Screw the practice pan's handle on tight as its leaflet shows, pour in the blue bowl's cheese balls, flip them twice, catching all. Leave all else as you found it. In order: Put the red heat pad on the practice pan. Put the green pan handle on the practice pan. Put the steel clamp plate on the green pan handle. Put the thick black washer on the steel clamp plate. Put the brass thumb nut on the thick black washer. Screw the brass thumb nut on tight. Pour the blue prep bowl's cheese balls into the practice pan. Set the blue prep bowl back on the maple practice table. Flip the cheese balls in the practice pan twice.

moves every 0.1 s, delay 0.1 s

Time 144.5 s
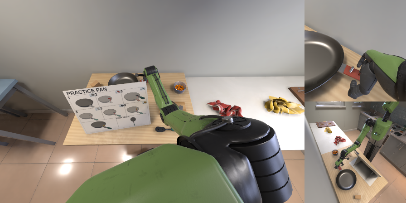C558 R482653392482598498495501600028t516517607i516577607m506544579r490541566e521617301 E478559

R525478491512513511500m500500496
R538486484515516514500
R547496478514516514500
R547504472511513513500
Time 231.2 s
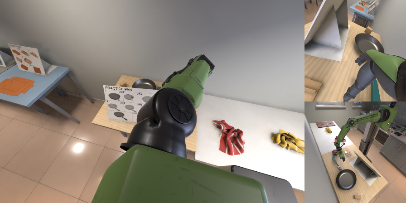C555 R537675386509597479410517539096t515488623i523606624m506606626r490540566e550571342 E426556

hold
R503501495499499501500t500513501i500491501m500492499
R506502490498498502500t500517501i500488501m500488499
R511503484498496503500t500515501i500487501m500488500
R514503478497494504500t500512500i501489500m500487500
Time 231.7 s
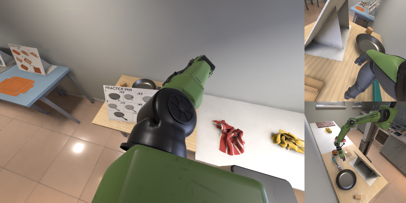C555 R538676383508597478409516537080t515501624i523596625m506597625r490540566e552572341 E426556

R520504469497492506500t500513500i501488500m500487500
R525504461497491508500t500507500i500489500m500488500
R528504457498490509500t500505500i500490500m500490500
R527504456499490509500t500503500i500495500m500495500
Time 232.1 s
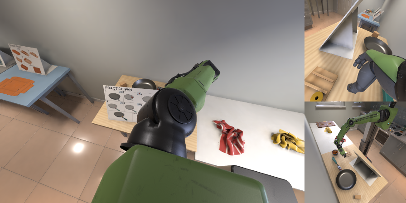C555 R548678367500597475403507524053t515513624i524580626m506581625r490540566e559575334 E426556

R526505458501491508500t499500500i500500499m501500500
R522507462503493506500t500505500i500498500m500498500r500500499
R515510472504494503500t500502500i500499500m500498500r500500501
R508512483506496500500t500503500i500498500m500498500r500500499
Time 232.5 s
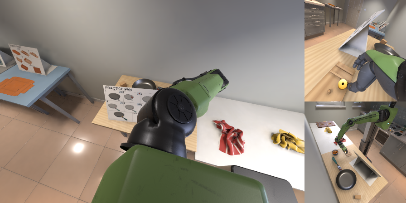C555 R557681352494597478401497513046t515517624i524578625m506578625r490540566e565579326 E426556

R503512493505499498500t500499500r500500501
R501511498504501497500t500499500
hold
R499502500
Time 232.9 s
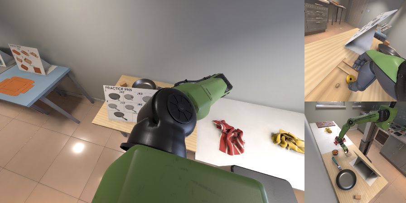C555 R558686351497599484401499512046t515516624i524577625m506578625r490540566e567580323 E426556

hold
hold
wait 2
R502504498505497502500
R504509497509495503500
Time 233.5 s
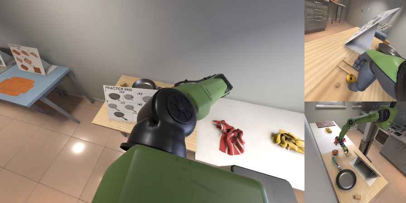C555 R558686351496599486401498511046t515516624i524577625m506578625r490540566e567581323 E426556

R504513496511495503500
R504513497510496502500
R502511498507498501500
R500509499504500500500
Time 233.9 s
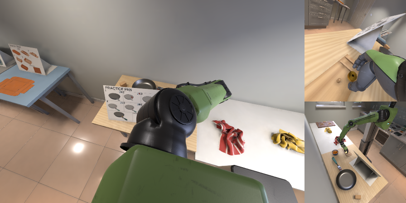C555 R560691350494600498400494504046t515516624i524577625m506578625r490540566e567586318 E426556

R500507500502501499500
R500505500501501499500
hold
hold
